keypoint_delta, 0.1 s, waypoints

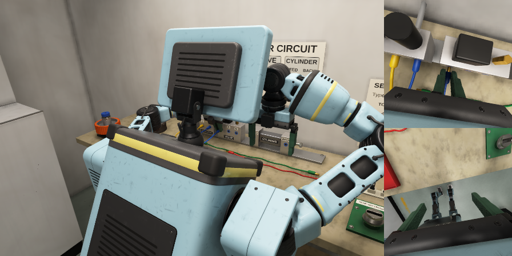R 213 381 704, 0 100 0, 79 0 -62, 110. L 105 572 1282, 25 91 33, 79 0 -61, 14. Base. Camera 647, -3 40 92, 100 7 0

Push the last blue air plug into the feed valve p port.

R500500500 L510499512488500507509500491 B500500500
